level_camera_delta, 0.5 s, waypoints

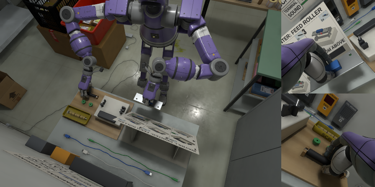R -416 1057 544, -9 97 -21, -39 -22 -89, 23, tips 15 28 124, 24 67 125, 6 67 125, -10 40 66. L -14 920 422, -3 100 -6, 39 7 92, 18, tips 15 -29 124, 23 -62 125, 7 -62 126, -10 -43 55. Base. Camera 1086, -5 89 45, 100 6 0

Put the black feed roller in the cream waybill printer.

R500500500500500500493t500501500i499493500m500493500r500500500 L500500500500501501485t503475490i499512495m499514493r500500500 B500500500
